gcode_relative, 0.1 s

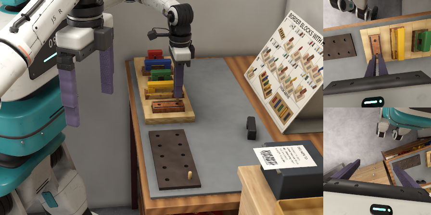R 334 -164 1154, 0 0 -100, 0 100 0, 128. L 334 376 911, 0 0 -100, -48 88 0, 9. Base. Camera 735 -833 1591, -31 81 -50, 93 36 2

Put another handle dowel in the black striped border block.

T2 G91 G1 X-0.2 Y-0.2 Z-5.4 A0.0 B0.0 C0.0 S0.5
